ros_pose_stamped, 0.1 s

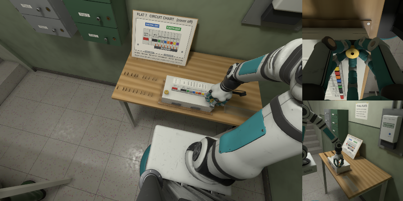R 402 -73 93, 0 0 -100, -59 81 0, 21, tips 0 -19 147, 18 -6 147, 11 15 148, -11 15 147, -19 -5 148. Base. Camera 2 201 760, 43 10 -90, 23 -97 0
pose: {position: {x: 0.4021, y: -0.0727, z: 0.0935}, orientation: {x: 0.310, y: -0.951, z: -0.001, w: 0.001}}
gripper: {position: 0.0214}
thumb: {thumb_x: 0.0000, thumb_y: -0.0186, thumb_z: 0.1471}
index: {index_x: 0.0177, index_y: -0.0056, index_z: 0.1472}
middle: {middle_x: 0.0114, middle_y: 0.0147, middle_z: 0.1477}
ring: {ring_x: -0.0110, ring_y: 0.0153, ring_z: 0.1474}
little: {little_x: -0.0191, little_y: -0.0053, little_z: 0.1476}
base: {forward: 0.0000, left: 0.0000, turn_left: 0.000}

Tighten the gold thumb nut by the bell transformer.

pose: {position: {x: 0.4020, y: -0.0722, z: 0.0928}, orientation: {x: 0.097, y: -0.995, z: -0.001, w: 0.002}}
gripper: {position: 0.0034}
thumb: {thumb_x: 0.0000, thumb_y: 0.0004, thumb_z: 0.1341}
index: {index_x: -0.0083, index_y: 0.0024, index_z: 0.1282}
middle: {middle_x: -0.0066, middle_y: -0.0083, middle_z: 0.1267}
ring: {ring_x: 0.0050, ring_y: -0.0077, ring_z: 0.1274}
little: {little_x: 0.0079, little_y: 0.0017, little_z: 0.1276}
base: {forward: -0.0002, left: 0.0000, turn_left: 0.000}
